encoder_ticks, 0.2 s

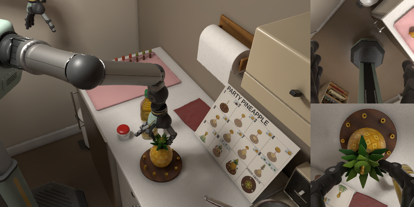R joints 55 123 -86 104 -60 6 -9, 146 -706 177, -4 -9 -99, 11 99 -10, 49, tips 0 -34 145, 23 102 129, 0 33 147, -23 102 129. L joints 123 19 -124 92 -67 30 -110, 570 124 309, 0 0 -100, 0 -100 0, 126, tips 0 76 145, 23 -74 147, 0 -74 147, -23 -74 147. Torso joints 919. Base. Camera -616 -944 1113, 69 24 -68, 33 -94 0
2668,3444,1064,3226,1367,2115,1943,49,0,-34,145,23,102,129,0,33,147,-23,102,129,3444,2265,633,3093,1291,2389,792,126,0,76,145,23,-74,147,0,-74,147,-23,-74,147,919,0,0,2048

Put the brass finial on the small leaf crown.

2668,3445,1066,3226,1366,2116,1942,43,0,-31,145,23,103,130,0,28,146,-23,102,130,3444,2265,633,3093,1291,2389,792,126,0,76,145,23,-74,147,0,-74,147,-23,-74,147,920,0,0,2048
